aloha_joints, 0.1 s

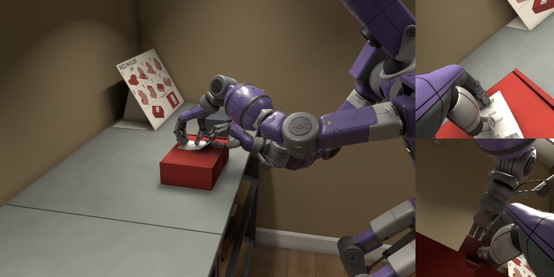R joints 57 12 -48 98 -75 -55 89, 635 -33 898, 94 -6 -34, 33 -11 94, 0, tips 16 43 123, 20 52 125, 4 52 125, -12 47 121. L joints 105 2 -56 61 36 -73 32, 698 -51 893, 5 -1 -100, -96 26 -5, 22, tips 14 -29 124, 21 -66 125, 4 -66 126, -12 -67 122. Torso joints 330. Base. Camera 543 1144 1385, 8 -92 -37, -100 -8 0
[1.826, 0.043, -0.977, 1.060, 0.620, -1.279, 0.559, 0.23, 0.014, -0.029, 0.124, 0.021, -0.066, 0.125, 0.004, -0.066, 0.126, -0.012, -0.067, 0.122, 0.991, 0.211, -0.839, 1.705, -1.307, -0.966, 1.558, 0.00, 0.016, 0.043, 0.123, 0.020, 0.052, 0.125, 0.004, 0.052, 0.125, -0.012, 0.047, 0.121, 0.330, 0.000, 0.000, 0.000]

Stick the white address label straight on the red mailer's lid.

[1.803, 0.041, -0.986, 1.042, 0.608, -1.252, 0.557, 0.24, 0.015, -0.028, 0.124, 0.021, -0.066, 0.125, 0.004, -0.066, 0.125, -0.012, -0.067, 0.122, 0.993, 0.210, -0.838, 1.704, -1.308, -0.966, 1.561, 0.00, 0.017, 0.064, 0.113, 0.020, 0.036, 0.117, 0.005, 0.045, 0.121, -0.011, 0.044, 0.120, 0.330, 0.000, 0.000, 0.000]
